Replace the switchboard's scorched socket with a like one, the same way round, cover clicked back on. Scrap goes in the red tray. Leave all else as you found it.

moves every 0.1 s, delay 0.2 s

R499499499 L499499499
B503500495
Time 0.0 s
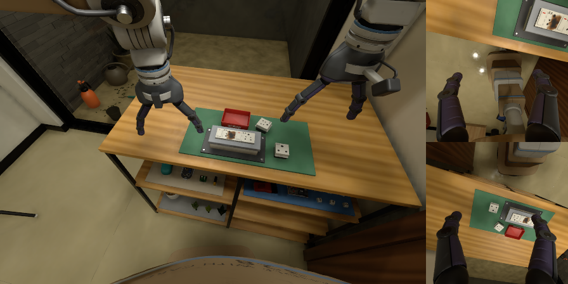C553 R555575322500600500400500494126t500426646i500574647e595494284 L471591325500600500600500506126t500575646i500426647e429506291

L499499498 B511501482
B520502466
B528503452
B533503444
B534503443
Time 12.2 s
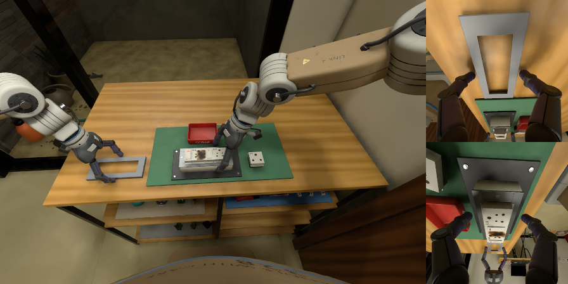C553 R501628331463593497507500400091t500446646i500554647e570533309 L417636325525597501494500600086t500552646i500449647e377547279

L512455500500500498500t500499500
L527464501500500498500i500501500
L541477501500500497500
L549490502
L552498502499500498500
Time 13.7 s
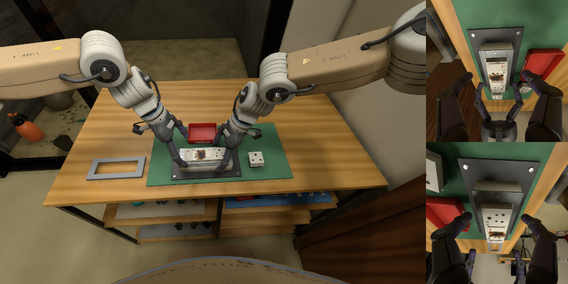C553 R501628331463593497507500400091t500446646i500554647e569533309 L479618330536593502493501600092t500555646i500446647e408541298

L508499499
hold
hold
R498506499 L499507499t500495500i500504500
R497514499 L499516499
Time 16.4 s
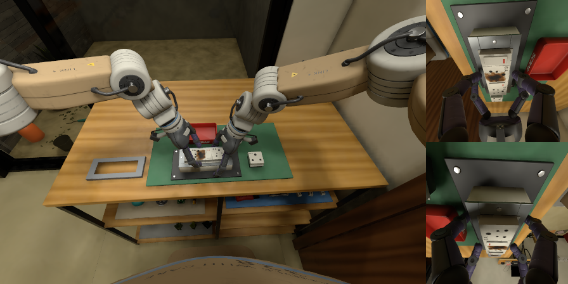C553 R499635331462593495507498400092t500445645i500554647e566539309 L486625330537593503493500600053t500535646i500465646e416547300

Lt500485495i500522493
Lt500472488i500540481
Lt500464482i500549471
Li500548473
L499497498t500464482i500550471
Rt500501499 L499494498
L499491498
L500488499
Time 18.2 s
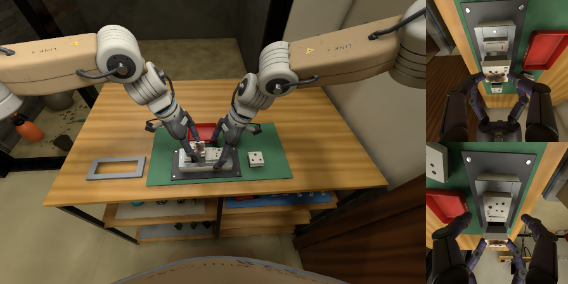C553 R499623331463593497507500400091t500446646i500554647e569530308 L486615330538593502493500600037t500526645i500472646e415541300

R507492500501509497500 L500488502500495500500
R511489502501514496500i500489500 L500488511500490500500
R512489505502516495500t500504500i500495500e500489498 L499496525500486500500
R512491509502517494500t500496500i500494500e494490498 L499503534500483500500
R510494513502518494500t500510499i500476496e490492498 L499505538500481501500
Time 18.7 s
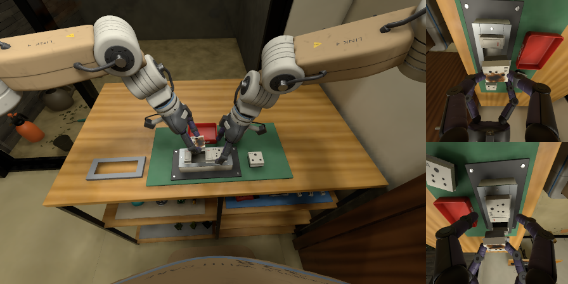C553 R503620332467594504492501400068t500457646i500542647e571528308 L486612334537593506483501599037t500526645i500472646e415539300

R509496516502518494500t500502500i500499500e488497499 L499506537500482501500
R508497517502518494500 L499505537501482500500
R508499519502518494500t500497500i500512501 L499509532501481500500
R507500519502518494500 L499516525501481500500
R507501518502518493500 L500522515500482500500
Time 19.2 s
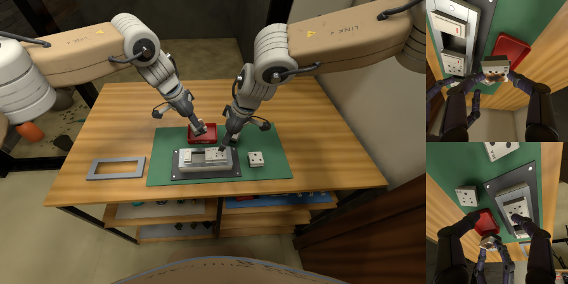C553 R508618341481597516461507408060t500460646i500536647e566524307 L485616355533593517452502588037t500526645i500472646e427541301

R508502518502518493500 L500528505500484501500
R509504517502518494500 L500526500501488501500
R510505517503518494500 L500519498501494500500
R509505516503517494500 L500510497
R508505513502514495500 L499504497
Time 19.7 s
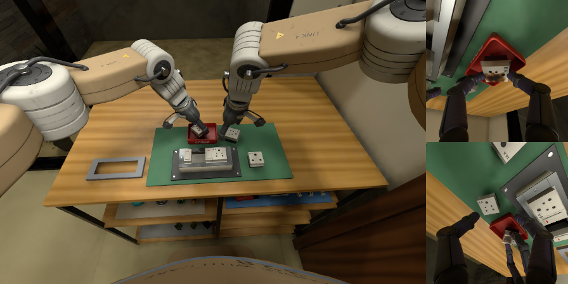C553 R513620352498597522434516427064t500459646i500540646e556527306 L485628361527593525430501572037t500526645i500472646e436549300

R505504508502519499500
R503502503503531504500
R502500499504542509500
R501498498505548512500
R501498498505548512500
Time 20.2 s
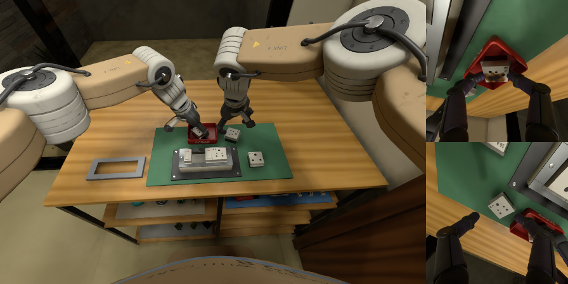C553 R516622357509597524409518463064t500459646i500540646e546534305 L485630361527593525430501571037t500526645i500472646e436551300

R501499498505545511500 Lt500465484
R501499498504532508500
R500499498502515504500e498501500
hold
R500498498500500500500
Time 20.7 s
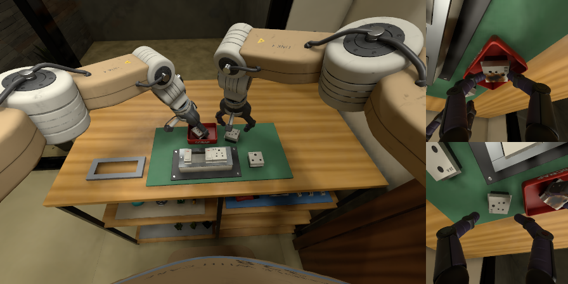C553 R516622357509597524406500534064t500459646i500540646e548539306 L485630361527593525430501571037t500526645i500472646e436551300

hold
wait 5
R500505498 L500498498t500481494i500529490
R499512498500499500500 L500497498t500499500i500501500
R499514498 Lt500502500i500498500
R500513498 L500496497t500504500i500497500
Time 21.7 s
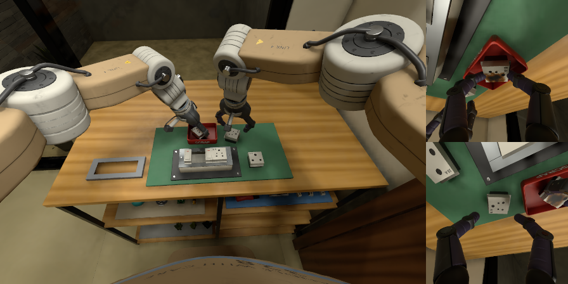C553 R516623357509597524406500535064t500459646i500540646e547539306 L485630361527593525430501571037t500526645i500472646e436551300

R500511498 L499490497t500506500i500496500
R500508498 L499483497t500506500i500495500
R500504498 L499476497i500497500
L498472496
L498474496
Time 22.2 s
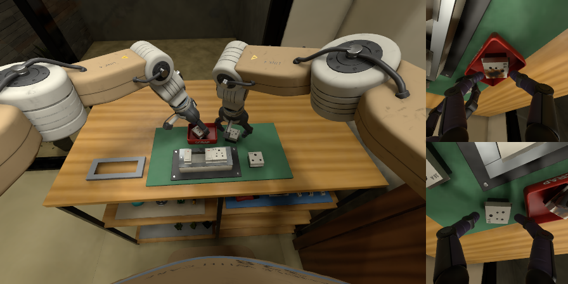C553 R515631357509597524406500534064t500459646i500540646e546544306 L485627361527593525430501571050t500533645i500467646e435549300

L498481497
L499490497
hold
L500498498
hold
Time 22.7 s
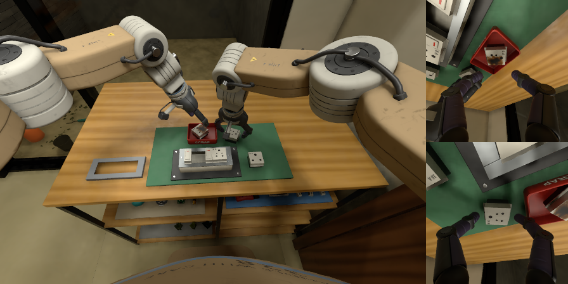C553 R515631357509597524406500534064t500459646i500540646e546544306 L484616360527593525430501571053t500535645i500466646e432543301

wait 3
L500499497
L499500497
L499499497
hold
hold
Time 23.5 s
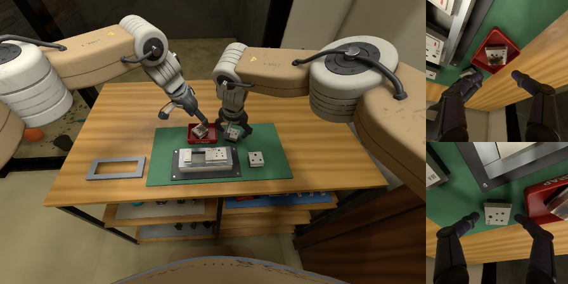C553 R515631357509597524406500534064t500459646i500540646e546544306 L484616360527593525430501571053t500535645i500466646e432543301

hold
Rt500512500i500488500 L500499498
hold
Rt500512500i500488500
Rt500501500i500498500
Rt500511497i500484496
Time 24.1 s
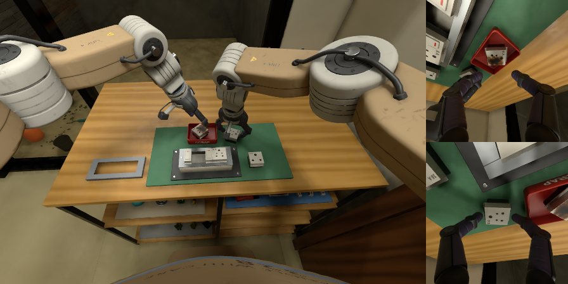C553 R515631357509597524406500534048t500468646i500532647e546544306 L484616360527593525430501571053t500535645i500466646e432543301

Rt500525490i500465485
Rt500537482i500451472
Ri500451472
R501495497t500536483i500450472
R501489497
R501483498i500450471
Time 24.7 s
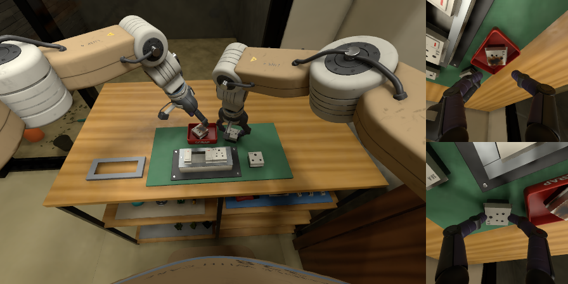C553 R515631357509597524406500534037t500474645i500528646e546544306 L484616360527593525430501571053t500535645i500466646e432543301

R501480498
R501484498
hold
R501497498
hold
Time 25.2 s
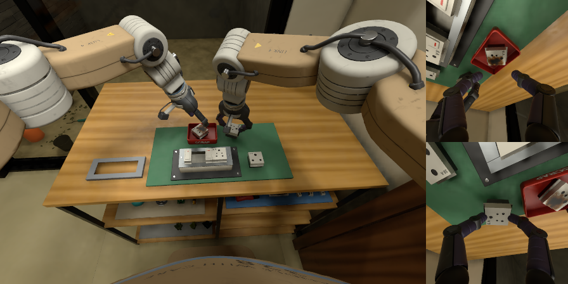C553 R515624357509597525406500534037t500474645i500528646e547539306 L484616360527593525430501571053t500535645i500466646e432543301

hold
R501498497498483496500 L491498493500502501500t500512500i500488500
R501498498497465491500 L480499488500505501500t500522500i500478500
R500498498496454488500 L468499482500508501500t500519500e461497500
R499499498495450487500 L459499477499511501500
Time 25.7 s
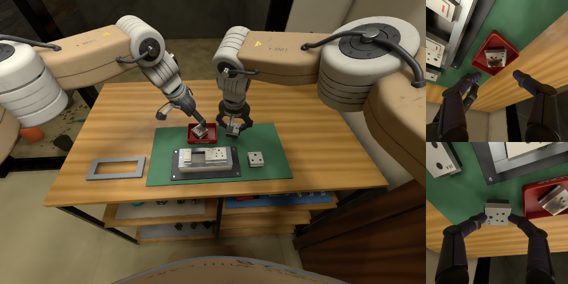C553 R515623357509597524402504518037t500474645i500528646e547539306 L482616359527593524431501573065t500541646i500460647e430543301

R500498498496453489500 L454498475499512502500t500503500i500496500
R501497498496460491500 L453499475499513502500
R502489498498473495500 L454499476498513502500
R501481498498484500500 L454499475498513502500
R501475497498487503500 L454498475499513502500
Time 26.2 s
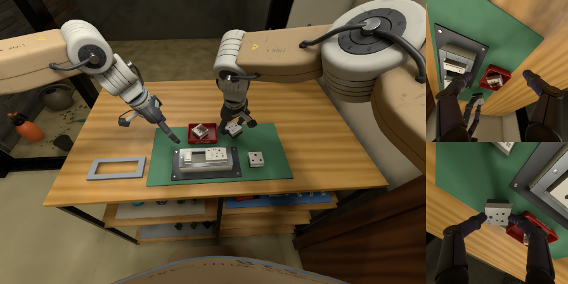C553 R515623357508597524422521441037t500474645i500528646e546534305 L460617347529594518448499585096t500556646i500444647e405541297

R499474495497485504500 L454498475499513502500
R493480490497483504500 L455498476499512502500
R488488485497483504500 L454499476499512502500
R483494481497483504500 L453499475499513502500
R480497479497483504500 L456502476498513503500
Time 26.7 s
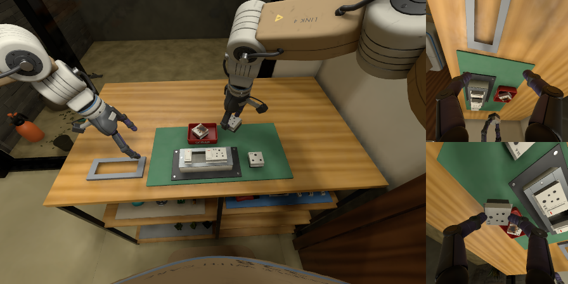C553 R513612354497598521441515421037t500474645i500528646e554525306 L434616334529595511469499595096t500556646i500444647e385540286

R480498479497484504500 L468514482498513503500
R480499478497483504500 L480527489499513502500
R479499478497483504500 L492529495500509502500
R479499479497483504500 L499522498500504501500
R480499479496483504500 L501511498
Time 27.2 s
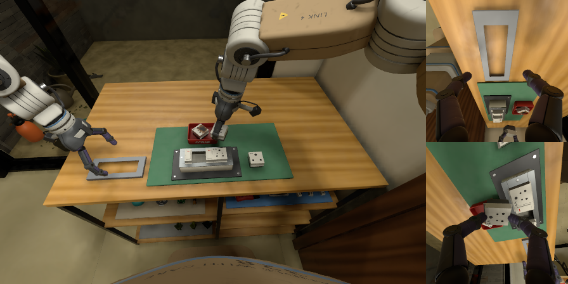C553 R501611344485598513468507406037t500474645i500528646e556523306 L417625325527596502492500600096t500556646i500444647e375542277

R479498479497483504500
R479499478497483504500
R481501480497484504500
R489507488498489503500
R497511495499495502500
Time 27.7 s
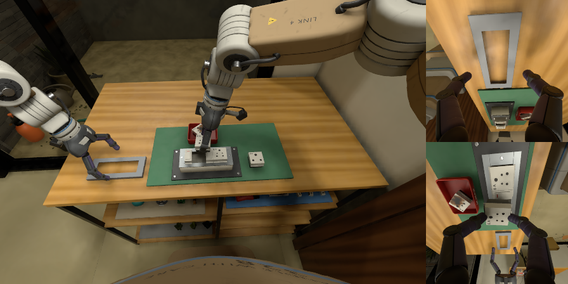C553 R489612332476597500499500400037t500474645i500528646e553524305 L417629325526596501494500600096t500556646i500444647e376545278

R501509498
hold
L501498499
hold
hold
hold
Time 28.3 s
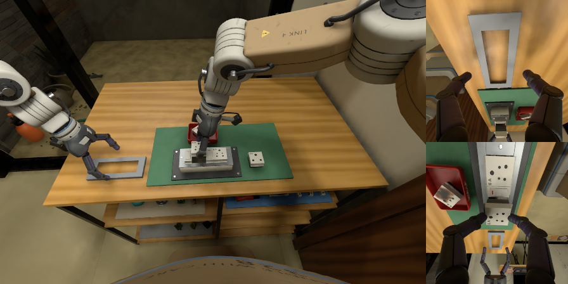C553 R487615330474597497506499400037t500474645i500528646e551527305 L417629325526596501494500600096t500556646i500444647e376545278

L502498499
R502499499 L502498500e503496505
L502498500
hold
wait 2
R500505498500499500500
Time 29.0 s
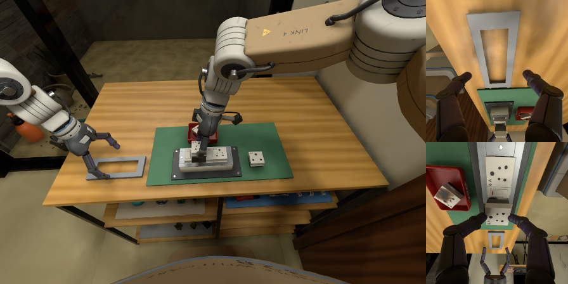C553 R487615331474597497506499400037t500474645i500528646e551526305 L417629326526596501494500600096t500556646i500444647e376543278

R498512497
R499516498500499500500
R501516499
R501514498
R501512498
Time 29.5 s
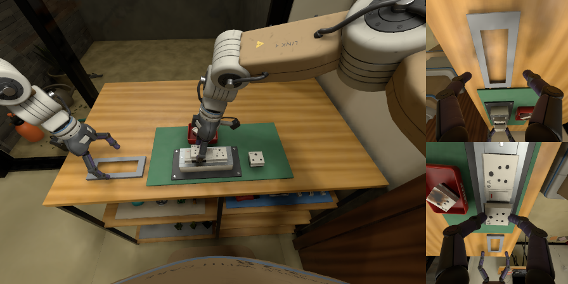C553 R487621330475597496508498400037t500474645i500528646e550530306 L417629326526596501494500600096t500556646i500444647e376543278

R501510499
R501508499
R502510499
R502513498t500534484
hold
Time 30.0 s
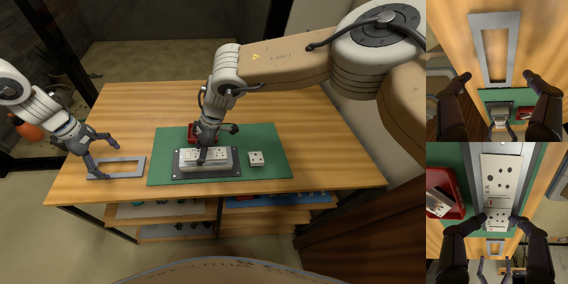C553 R486626331474597497507499400037t500474645i500528645e549534307 L417629326526596502494500600096t500556646i500444647e376543279

R502511498
R502507498
R502502498
R501498498
R501496498
hold
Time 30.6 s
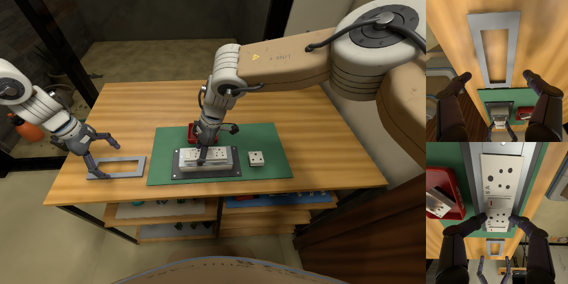C553 R486625331474597497508499400037t500475644i500528645e549534307 L417629326526596501494500600096t500556646i500444647e377543279

hold
R502496498t500527489i500460482 L501505498
R502495498t500510497i500485496 L502513498
R501495499t500499500i500501500 L502516498
R501493499t500497500i500503500 L501515498
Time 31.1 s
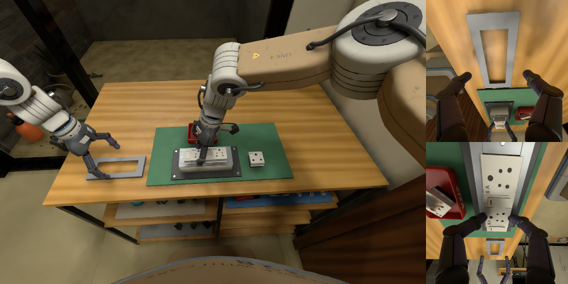C553 R487625330474597497508499400037t500474645i500528645e549533306 L417630326526596501494500600096t500556646i500444647e376544278

R501484498500500501500t500496500i500504500 L501513498
R505477498500500502500t500493500i500505500 L501510499
R520474499500500504500t500494501e527480502
R536474501500500505500e545481503 L502500499
R547478501500500506500i500501501e555486501
